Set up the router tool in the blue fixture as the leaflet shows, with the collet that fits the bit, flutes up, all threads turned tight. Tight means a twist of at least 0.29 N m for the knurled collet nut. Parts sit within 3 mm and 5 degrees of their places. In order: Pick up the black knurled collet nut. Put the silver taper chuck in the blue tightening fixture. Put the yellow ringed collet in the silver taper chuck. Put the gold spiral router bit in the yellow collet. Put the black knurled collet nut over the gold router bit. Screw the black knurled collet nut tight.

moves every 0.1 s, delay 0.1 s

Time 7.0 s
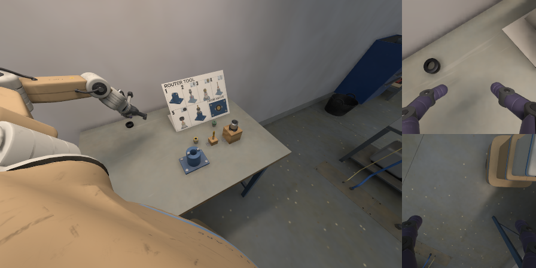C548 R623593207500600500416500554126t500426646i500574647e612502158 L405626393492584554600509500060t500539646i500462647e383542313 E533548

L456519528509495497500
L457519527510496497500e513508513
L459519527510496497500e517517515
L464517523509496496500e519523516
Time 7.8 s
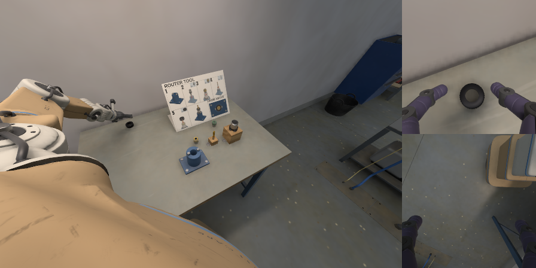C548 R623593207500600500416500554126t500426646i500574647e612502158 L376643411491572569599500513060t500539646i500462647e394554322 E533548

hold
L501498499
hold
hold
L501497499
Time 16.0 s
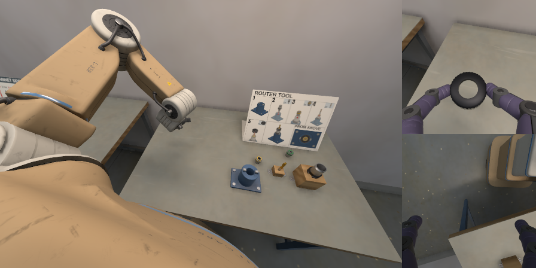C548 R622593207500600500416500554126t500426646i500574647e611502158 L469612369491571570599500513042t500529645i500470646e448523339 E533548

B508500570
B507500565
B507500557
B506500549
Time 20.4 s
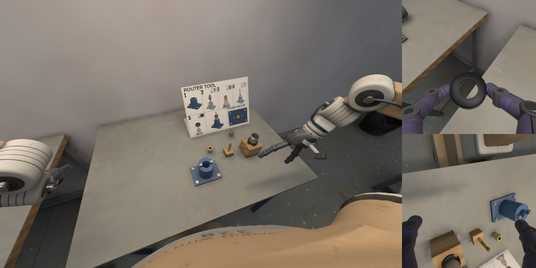C548 R568616322457589489411456489126t500426646i500574647e628542289 L373612295440571538553500585042t500529645i500470646e382523260 E483548

R479503517500492494500e475495540
R487499520502492492500e474487534
R494495521504493489500e475482531
R501491523505494487500e473477527
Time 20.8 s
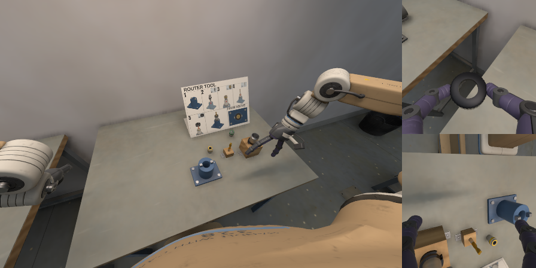C548 R561617331469594485409466476126t500426646i500574647e618538303 L373611295440571538553500585042t500529645i500470646e382523260 E483548

R506488524506496487500e475474521
R510484525507497487500e475472517
R513482523507498487500e479474512
R514482520506499489500e481476509
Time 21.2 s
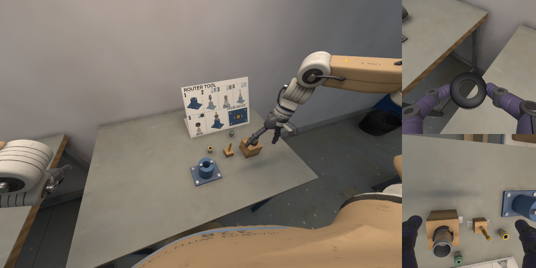C548 R565612341486599491406484470126t500426646i500574647e609527309 L373612295440571538553500585042t500529645i500470646e382523260 E483548

R513483517506500490500e484479506
R510486513505500492500e488484504
R507489508503501495500e491490503
R504494504502501497500e494496503
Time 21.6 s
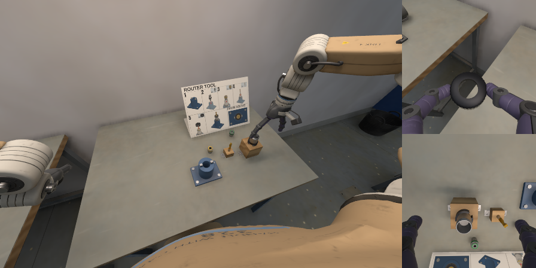C548 R570606349498600499405498469126t500426646i500574647e605520311 L373612295440571538553500585042t500529645i500470646e382523260 E483548

R501497500e496498502
hold
hold
hold
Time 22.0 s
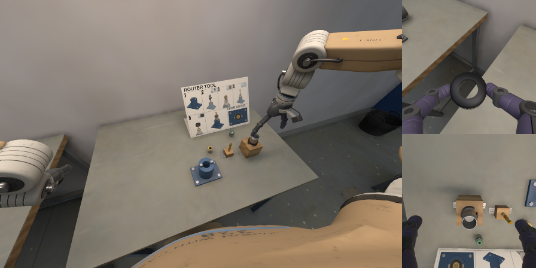C548 R571605350500600500405500470126t500426646i500574647e604519311 L373612295440571538553500585042t500529645i500470646e382523260 E483548

hold
hold
R499498497
hold
R500498498
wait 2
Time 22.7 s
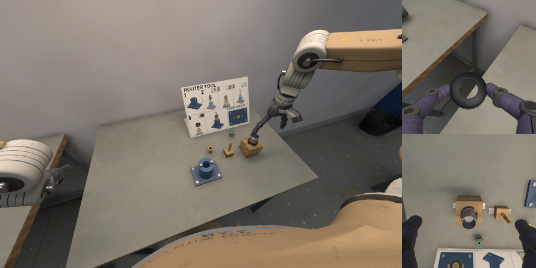C548 R571605349500600500405500470126t500426646i500574647e604519311 L373612295440571538553500585042t500529645i500470646e382523260 E483548

R498502502t500508500i500492500
R495507507t500512500i500488500
R493511511t500511500i500489500
R492513512t500509499i500490499
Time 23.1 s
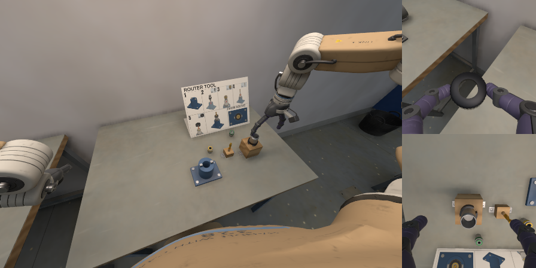C548 R569609353500600500405500470108t500438646i500562647e601520313 L373612295440571538553500585042t500529645i500470646e382523260 E483548

R492514512t500506500i500489500
R494512510t500505500i500489500
R495510508t500506500i500488500
R497509505t500507500i500489500
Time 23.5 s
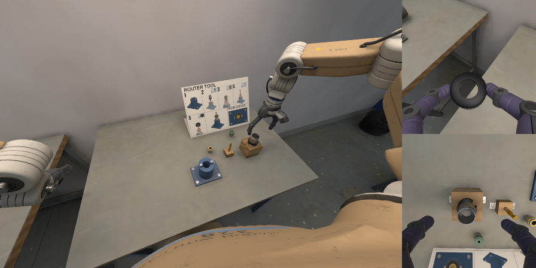C548 R567614358500600500405500470090t500444646i500550647e596523317 L373612295440571538553500585042t500529645i500470646e382523260 E483548

R498508502t500507500i500489500
R499506500t500508500i500488500
Rt500508500i500489500
Rt500508500i500495500
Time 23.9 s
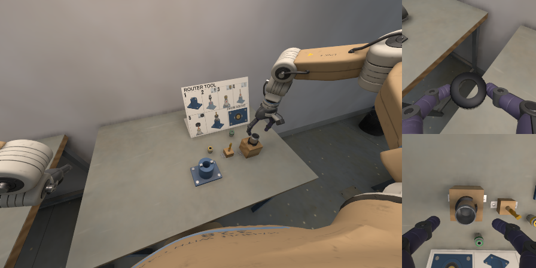C548 R566617359500600500405500470067t500454646i500537647e594525318 L373612295440571538553500585042t500529645i500470646e382523260 E483548

Rt500508500i500496500
Rt500508500
Rt500503500i500492499
Rt500514498i500477494
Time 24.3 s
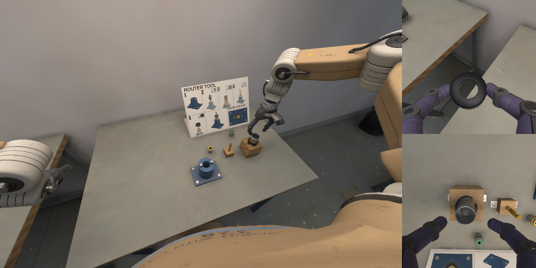C548 R566617359500600500405500470053t500462646i500533647e595525318 L373612295440571538553500585042t500529645i500470646e382523260 E483548

R501504499t500504499i500495499
R503514501t500502500i500506501
R503521502i500513503
R502523502
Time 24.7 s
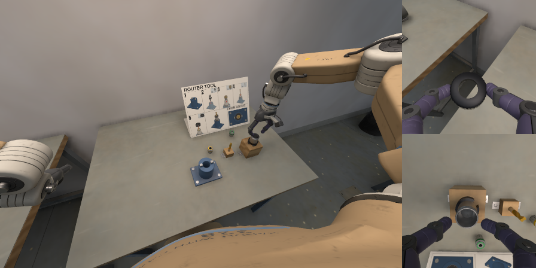C548 R567623360500600500405500470046t500467646i500529646e594529319 L373612295440571538553500585042t500529645i500470646e382523260 E483548

R501520500
R500515499
R500508498
R500502498
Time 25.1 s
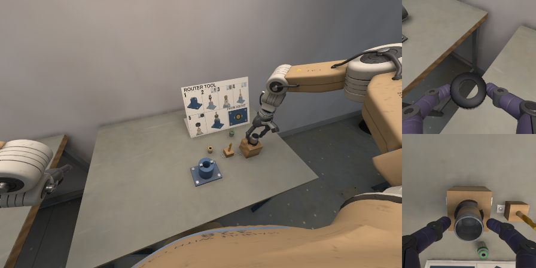C548 R567630360500600500405500470049t500466646i500532647e592533320 L373612295440571538553500585042t500529645i500470646e382523260 E483548

hold
hold
Rt500512500i500488500
hold
Rt500508500i500492500
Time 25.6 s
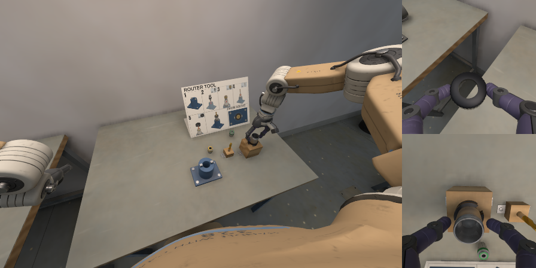C548 R567630360500600500405500470035t500474646i500526647e593533320 L373612295440571538553500585042t500529645i500470646e382523260 E483548

Rt500508497i500487496
Rt500520491i500469486
Rt500531484i500455474
Rt500531485
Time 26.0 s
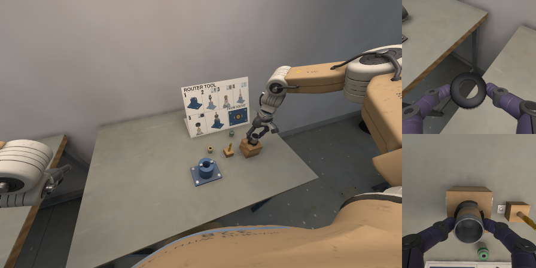C548 R567631360500600500405500470032t500476645i500524646e593533320 L373612295440571538553500585042t500529645i500470646e382523260 E483548

Rt500532485i500455474
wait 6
R500479499500503500500
R500461499500506500500
R499449498500508500500
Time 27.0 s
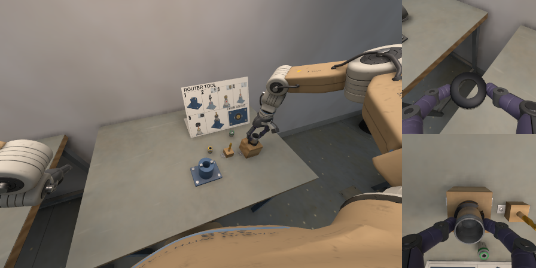C548 R567626360500600500404500473031t500476645i500524646e594529318 L373612295440571537553500585042t500529645i500470646e382523260 E483548

R496443496500510500500
R485446491500510500500
R472456485500510500500e486472498
R459473479499510500500e479476501
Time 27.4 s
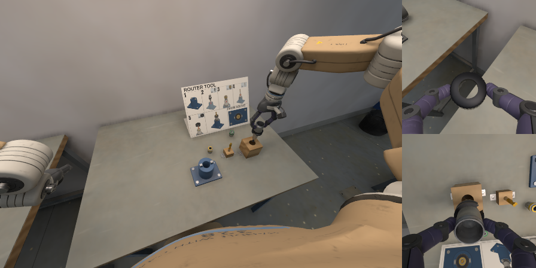C548 R563605358500600501401500486031t500476645i500524646e594518316 L373612295440571538553500585042t500529645i500470646e382523260 E483548

R453488474499510500500e476487505
R449496472499510500500e473495508
R450498473499510500500e469492507
R449499473500510501500e465493507
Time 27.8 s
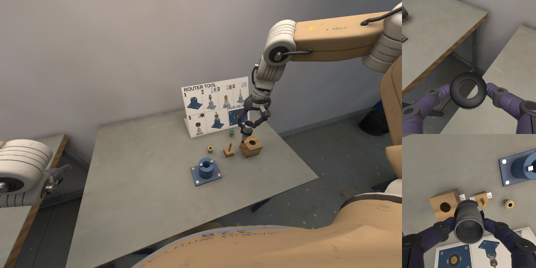C548 R541601347500600500400500503031t500476645i500524646e584513318 L373611295440571537553500585042t500529645i500470646e383523260 E483548

R449499472500510501500e464498507
R451499472499509501500e462501506
R451499474500509501500e460502504
R454499475500510501500e460503502
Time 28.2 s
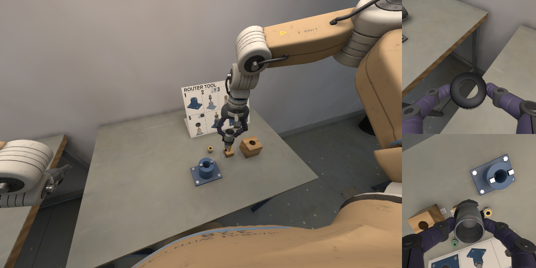C548 R522601337500600500401500515031t500476645i500524646e568513320 L373612295440571538553500585042t500529645i500470646e383523260 E483548

R460500476500510501500e464505501
R472502480500508501500e474505500
R484505484500506501500e483505500
R495503490
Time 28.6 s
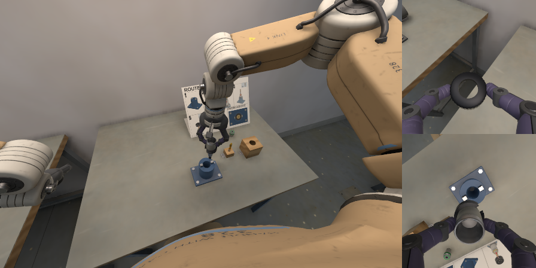C548 R507603328500600500404500529031t500476645i500524646e557515320 L373612295440571538553500585042t500529645i500470646e383523260 E483548

hold
hold
hold
R501497499
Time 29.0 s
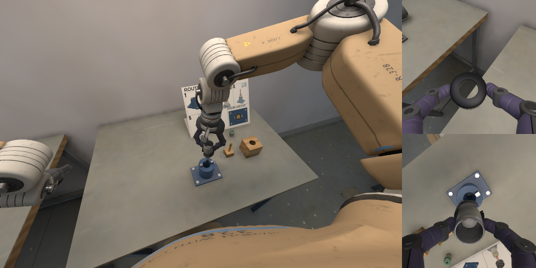C548 R506604326499600500405499530031t500476645i500524646e557515320 L373612295440571538553500585042t500529645i500470646e383523260 E483548

hold
R502498499
hold
R502499499
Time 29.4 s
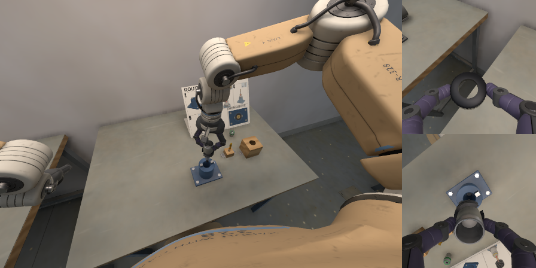C548 R506604326499600500405499530031t500476645i500524646e557515321 L373612295440571538553500585042t500529645i500470646e383523260 E483548

R502498499
hold
hold
R500509497
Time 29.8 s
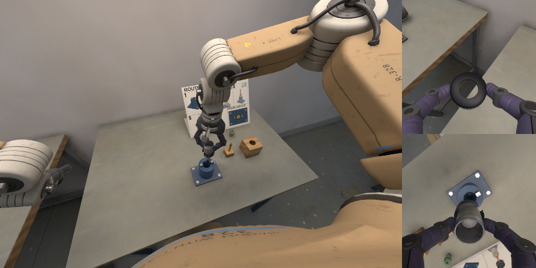C548 R506604326499600500405499530031t500476645i500524646e557515321 L373612295440571538553500585042t500529645i500470646e383523260 E483548

R498521495500499499500
R499529495
R499531497
R501528498
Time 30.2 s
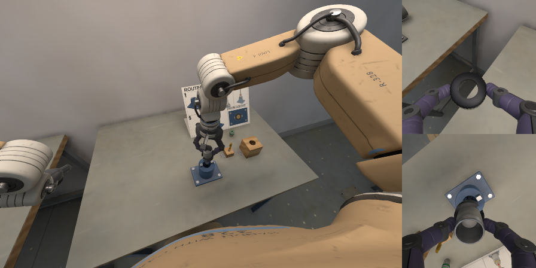C548 R506615325501600500404501529031t500476645i500524646e554523322 L373612295440571538553500585042t500529645i500470646e383523260 E483548

R501523498
R502516498
R502510499
R501508499
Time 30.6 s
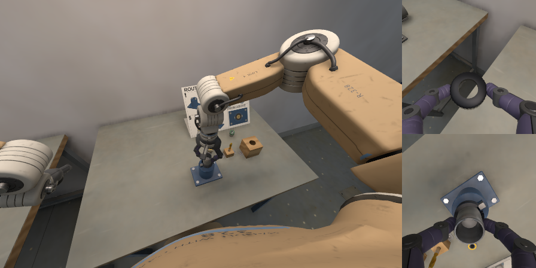C548 R506625325501600500404500529031t500476645i500524646e553529323 L373612295440571538553500585042t500529645i500470646e383523260 E483548

R501507499
hold
R502499498
hold
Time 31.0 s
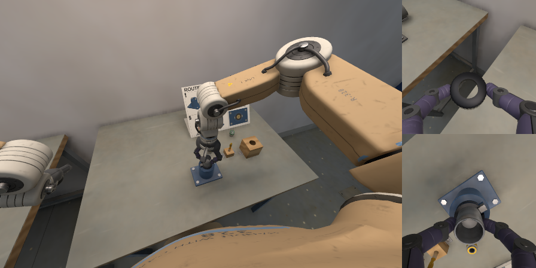C548 R506628325500600500404500529031t500476645i500524646e552531323 L373612295440571538553500585042t500529645i500470646e383523260 E483548

hold
R501500498t500516494i500474490
Rt500499500i500499500
Rt500498500i500502500
Rt500496500i500504500
Rt500493500i500507500
R502499499t500492501i500508500
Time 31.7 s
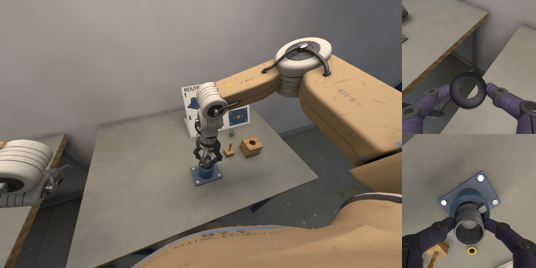C548 R505628325500600500404500529038t500473645i500528646e552531323 L373612295440571538553500585042t500529645i500470646e383523260 E483548

Rt500495501i500505500
Ri500502500
R501490499500501500500e500490499
R501474499500502500500
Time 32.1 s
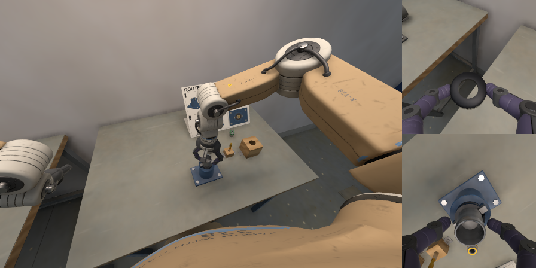C548 R506628325500600500404500529050t500466646i500533646e552530323 L373612295440571538553500585042t500529645i500470646e383523260 E483548

R502466506500504500500t500504499i500495499
R505470519500505500500t500513497i500481496
R507489530500504500500t500511497i500484496
R509515536500504500500t500503499i500495499
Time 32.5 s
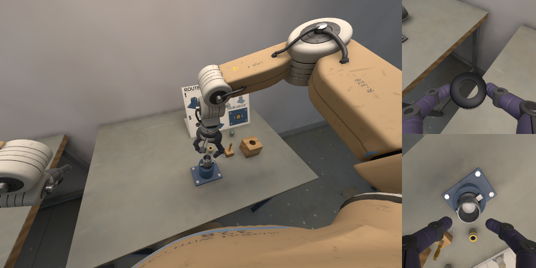C548 R506616331500600500406500534033t500474644i500524645e555523323 L373612295440571538553500585042t500529645i500470646e383523260 E483548

R510531539500505500500t500494502i500508502
R510536538500505500500t500492502i500512503
R509535536501504501500
R509533534502504501500
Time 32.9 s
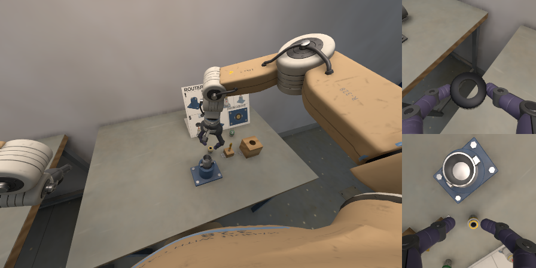C548 R510629347500600498409501541041t500470645i500528646e551535323 L373612295440571538553500585042t500529645i500470646e383523260 E483548

R507528525502504500500t500499501
R505522515501504500500
R502515507501503500500
hold
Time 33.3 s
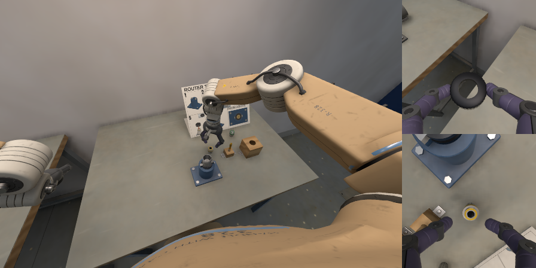C548 R512640357500600499411501546045t500469646i500530646e545544322 L373612295440571538553500585042t500529645i500470646e383523260 E483548

Lt500469488i500548474
hold
hold
R501512499
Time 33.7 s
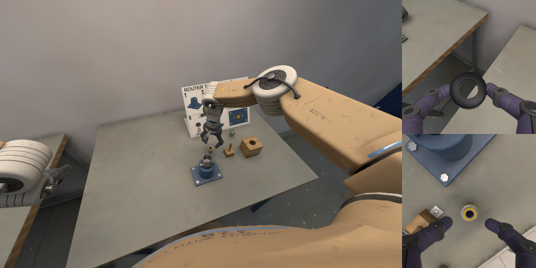C548 R512641358500600500412500547045t500469646i500530646e545544322 L373612295440571538553500585042t500529645i500470646e383523260 E483548

R501523499
R501524498
R502518498
R502508498
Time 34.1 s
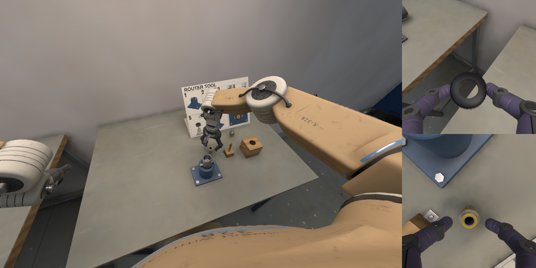C548 R512650358500600499412501547045t500469646i500530646e541552319 L373612295440571538553500585042t500529645i500470646e383523260 E483548

R502501498501500501500
hold
Rt500507500i500495501
Rt500513500i500489501
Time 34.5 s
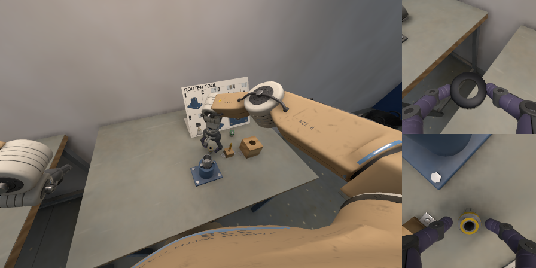C548 R512652358500600500412500547043t500470646i500530646e542553320 L373612295440571538553500585042t500529645i500470646e383523260 E483548

Ri500488500
Rt500504499i500495499
Rt500506497i500490496
Rt500513494i500481492
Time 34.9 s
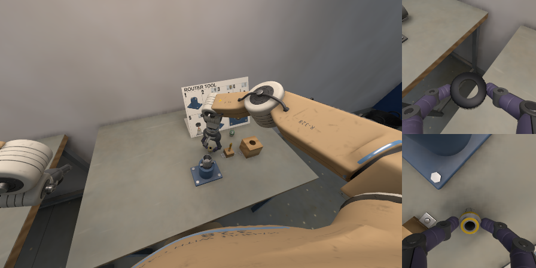C548 R512652358500600500412500547029t500478646i500523647e542553320 L373612295440571538553500585042t500529645i500470646e383523260 E483548

Rt500516494i500477491
hold
Rt500516494i500477491
hold
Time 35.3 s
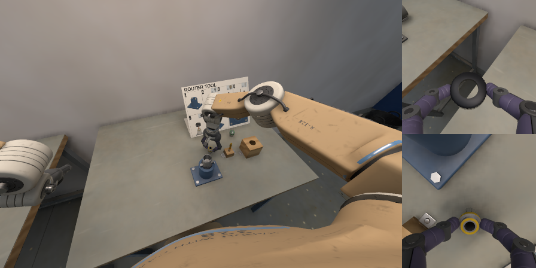C548 R512652358500600500412500547026t500479645i500522646e542553320 L373612295440571538553500585042t500529645i500470646e383523260 E483548

hold
hold
hold
R502497497
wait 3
R502483498
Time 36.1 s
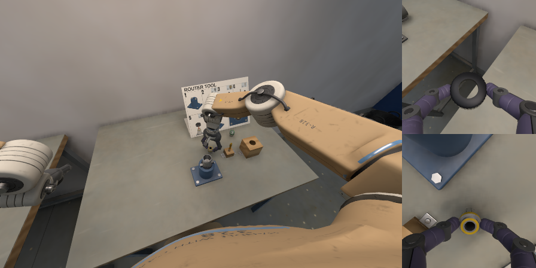C548 R512651358500600500412500547026t500479645i500522646e542552320 L373612295440571538553500585042t500529645i500470646e383523260 E483548

R502466498
R502454498
R502448496
R501448490
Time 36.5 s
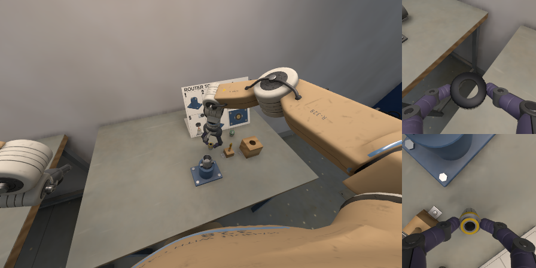C548 R512637358499600501412499547026t500479645i500522646e549540323 L373612295440571538553500585042t500529645i500470646e383523260 E483548

R499450483
R496458471
R493465461e509474498
R492471454e506476497
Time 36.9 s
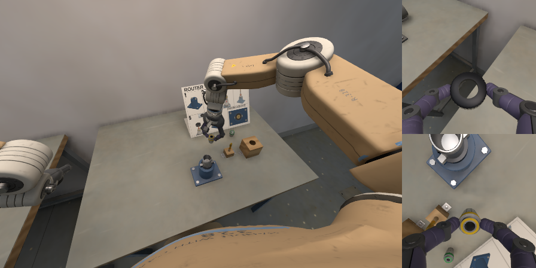C548 R510618349499600501412499547026t500479645i500522646e556527323 L373612295440571538553500585042t500529645i500470646e383523260 E483548

R492476452e500476495
R493482456e497481495
R494487460
R496498473
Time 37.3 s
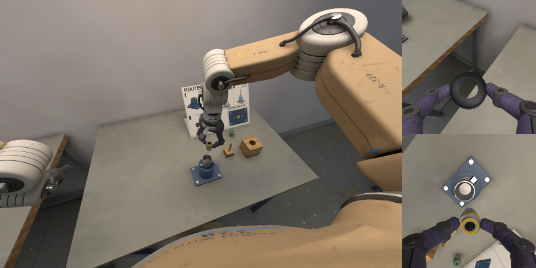C548 R507610331500600501412499547026t500479645i500522646e557519322 L373612295440571538553500585042t500529645i500470646e383523260 E483548

R498508487
R500507495
R501502497
hold
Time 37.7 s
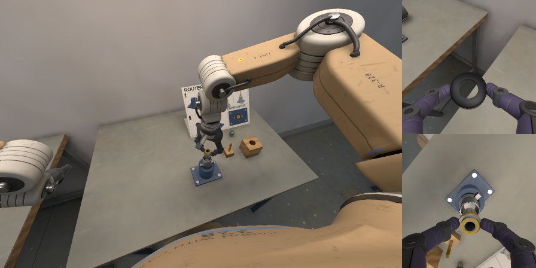C548 R506612325500600500412500547026t500479645i500522646e556521322 L373612295440571538553500585042t500529645i500470646e383523260 E483548

hold
R501498499
hold
R501504499
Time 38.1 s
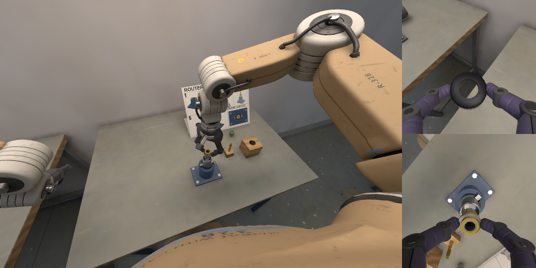C548 R506612325500600500412500547026t500479645i500522646e555521322 L373612295440571538553500585042t500529645i500470646e383523260 E483548

R501513499
R501517499
R502516499
R502513499
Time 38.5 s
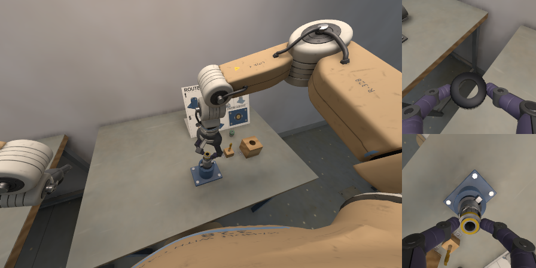C548 R506619325500600500412500547026t500479645i500522646e554526323 L373612295440571538553500585042t500529645i500470646e383523260 E483548

R501509499500500500500
R501505499
hold
hold
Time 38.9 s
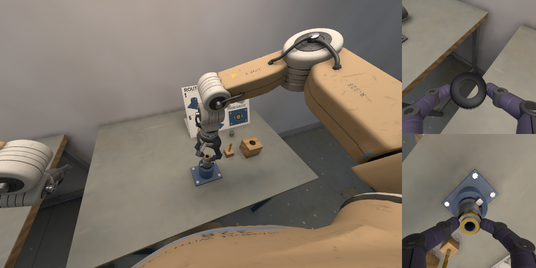C548 R506622326500600500412500547026t500479645i500522646e554528323 L373612295440571538553500585042t500529645i500470646e383523260 E483548

R502501498t500512496i500482494
Rt500504499i500494499
Rt500499500i500501500
Rt500497500i500503500
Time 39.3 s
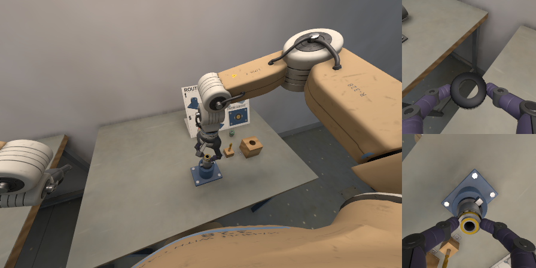C548 R506622326499600500412499547028t500478646i500522646e554528323 L373612295440571538553500585042t500529645i500470646e383523260 E483548

Rt500496499i500505500
Rt500491500i500508501
Ri500509501
Rt500495501i500506501
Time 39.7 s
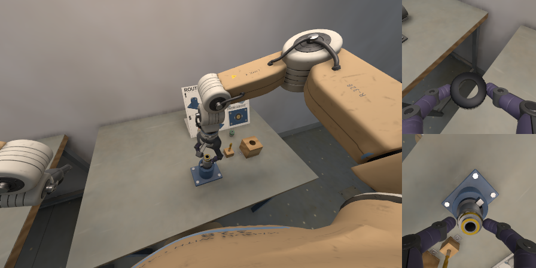C548 R506622325500600500412500547043t500470646i500530646e554528323 L373612295440571538553500585042t500529645i500470646e383523260 E483548

R502496499t500499500i500501500
R504483502
R509473506i500498500
R520481517e517486499
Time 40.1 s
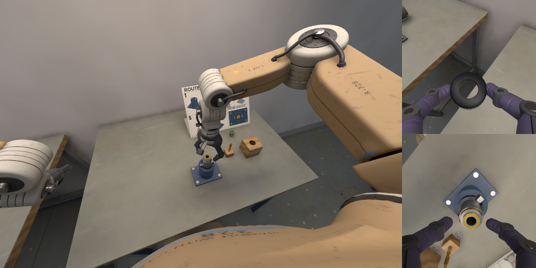C548 R508615328500600500412500547045t500469646i500531647e557524323 L373612295440571538553500585042t500529645i500470646e383523260 E483548

R532496527e524495501
R538510532e524504502
R538518533t500505500i500494500e522513503
R536520532t500502500i500497500e518514502
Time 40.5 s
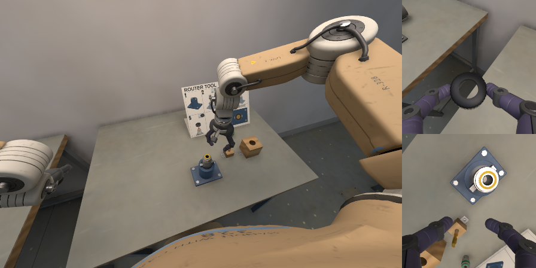C548 R521619340500600499412500547043t500470646i500530647e567525324 L373612295440571538553500585042t500529645i500470646e383523260 E483548

R536520531t500507499i500489498
R534519529t500504500i500495500
R530517525t500504500i500495500
R520515516t500503501i500498501
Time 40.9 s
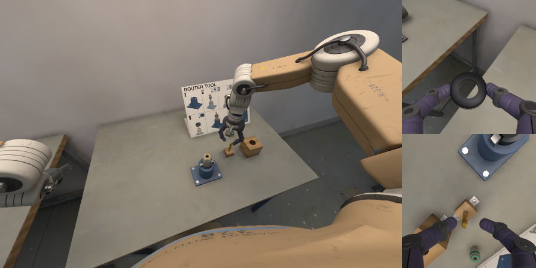C548 R536628354500600499412500547029t500476646i500522646e573530324 L373611295440571538553500585042t500529645i500470646e383522260 E483548

R511513508t500501500i500497500
R504508502t500508498i500488496
R501501500t500503499i500495499
Rt500509497i500489496
